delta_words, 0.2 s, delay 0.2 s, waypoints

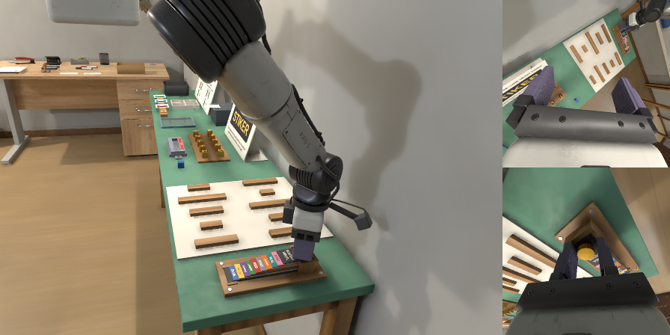R 131 427 550, 0 100 0, -22 0 -98, 34. L -29 93 1048, 45 74 -50, -44 -30 -84, 94. Base. Camera 465, 3 42 91, 100 -6 0

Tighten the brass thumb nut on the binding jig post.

R away 1 cw 2 close 19 L down 1 tipaway 0 B500500500
